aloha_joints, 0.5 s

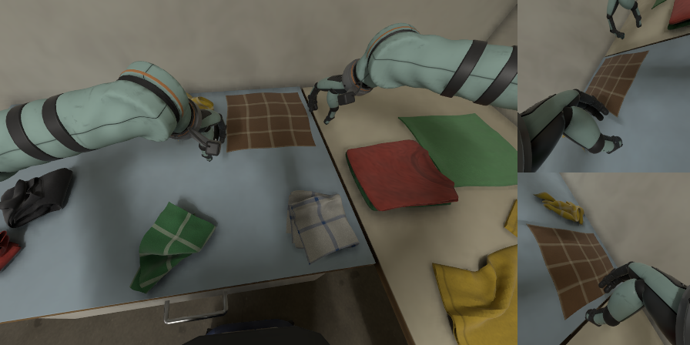R joints 100 73 -80 99 96 -58 47, 631 -201 227, 0 0 -100, 91 41 0, 40, tips 12 13 104, 18 65 105, 4 66 105. L joints 87 52 -56 118 85 -98 90, 536 52 227, 0 -1 -100, -93 38 -1, 40, tips 13 -13 105, 18 -66 105, 3 -66 105. Torso joints 127. Base. Head -5 38. Camera 227 -8 566, 57 -7 -82, -8 -100 2
[1.516, 0.899, -0.980, 2.053, 1.489, -1.710, 1.574, 0.50, 0.013, -0.013, 0.105, 0.018, -0.066, 0.105, 0.003, -0.066, 0.105, 1.749, 1.272, -1.399, 1.730, 1.676, -1.018, 0.816, 0.50, 0.012, 0.013, 0.104, 0.018, 0.065, 0.105, 0.004, 0.066, 0.105, 0.127, 0.000, 0.000, 0.000, -0.087, 0.664]

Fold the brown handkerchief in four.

[1.465, 0.817, -0.953, 1.864, 1.426, -1.549, 1.240, 0.48, 0.013, -0.013, 0.105, 0.018, -0.065, 0.105, 0.003, -0.065, 0.105, 1.702, 1.245, -1.400, 1.675, 1.760, -0.918, 0.522, 0.46, 0.012, 0.014, 0.104, 0.018, 0.064, 0.105, 0.004, 0.064, 0.105, 0.127, 0.000, 0.000, 0.000, -0.088, 0.664]
